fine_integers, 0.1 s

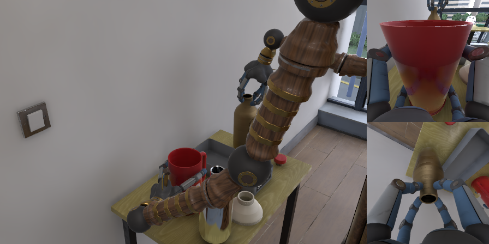R 735 -124 276, 18 22 -96, -11 97 20, 47, tips 0 -31 179, 33 0 179, 1 36 179, -33 -1 179. L 534 300 112, 51 -84 -18, -54 -48 69, 165, tips 0 93 180, 90 -5 180, 6 -91 180, -88 6 180. Base. Camera -392 788 981, 77 -40 -50, -47 -88 -1
73493,-12412,27611,-1352,29284,3174,4660,0,-3065,17925,3331,-13,17879,88,3555,17914,-3268,-68,17934,53431,29951,11156,18436,-2238,9569,16517,0,9333,17955,9013,-535,17954,600,-9144,17953,-8809,554,17968,0,0,0

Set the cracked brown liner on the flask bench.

73499,-12333,27512,-1352,29298,3159,5133,0,-3516,17869,3680,-13,17823,89,3855,17860,-3620,-68,17882,53458,30010,11085,18360,-2200,9594,15034,400,6034,18065,3817,2666,17151,-2694,-3862,17246,-3905,-2745,17170,-2,-7,1
